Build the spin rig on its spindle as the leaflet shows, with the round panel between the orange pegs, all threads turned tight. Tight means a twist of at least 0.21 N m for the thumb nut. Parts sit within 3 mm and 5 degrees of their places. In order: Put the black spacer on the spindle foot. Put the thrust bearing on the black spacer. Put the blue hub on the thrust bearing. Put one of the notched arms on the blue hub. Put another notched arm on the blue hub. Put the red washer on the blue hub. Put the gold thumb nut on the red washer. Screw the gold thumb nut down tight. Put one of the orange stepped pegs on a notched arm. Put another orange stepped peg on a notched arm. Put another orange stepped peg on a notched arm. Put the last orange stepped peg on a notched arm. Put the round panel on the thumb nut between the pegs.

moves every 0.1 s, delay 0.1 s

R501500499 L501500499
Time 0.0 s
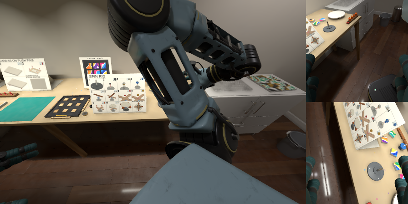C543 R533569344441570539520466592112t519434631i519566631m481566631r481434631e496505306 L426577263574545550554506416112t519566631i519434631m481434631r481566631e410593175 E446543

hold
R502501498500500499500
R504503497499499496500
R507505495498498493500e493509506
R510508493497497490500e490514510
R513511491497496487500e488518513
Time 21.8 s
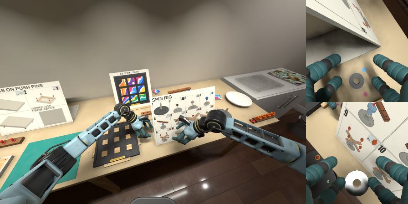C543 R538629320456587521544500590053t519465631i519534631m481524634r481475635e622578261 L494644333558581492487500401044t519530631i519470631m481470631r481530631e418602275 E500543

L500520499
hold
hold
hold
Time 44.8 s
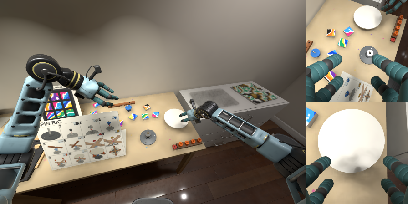C543 R560639359486587548596500527072t519456631i519544631m481544631r481456631e612586270 L455576336550579536559500419041t519528631i519471631m481472631r481529632e397586270 E500543

B510519506
B514528509
R496499501 B518536512
B522543514
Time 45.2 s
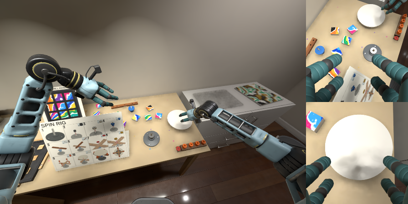C543 R560639360486586548596501527072t519456631i519544631m481544631r481456631e610586271 L454576336549579536559501419041t519528631i519471631m481472631r481529632e395586271 E500543

B525549516
B527554517
B529558519
B531561520
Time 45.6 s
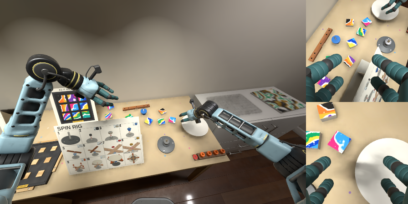C543 R560639359486587548596501527072t519456631i519544631m481544631r481456631e612586270 L454576336550579536559500419041t519528631i519471631m481472631r481529632e396586270 E500543

B531562520
B531562520
B530561520
B529558519
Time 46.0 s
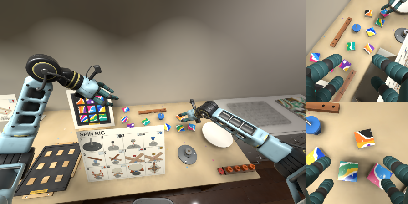C543 R561639359486587548596500527072t519456631i519544631m481544631r481456631e613586270 L455576336550579536559500419041t519528631i519471631m481472631r481529632e397586269 E500543

B527554517
B525549516
B522543514
B518536512
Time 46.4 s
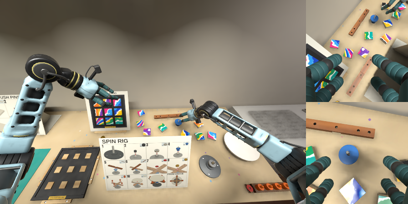C543 R561639359486587548596500527072t519456631i519544631m481544631r481456631e613586270 L455576336550579536559500419041t519528631i519471631m481472631r481529632e398586269 E500543

B514528509
B510520506
B506511503
hold
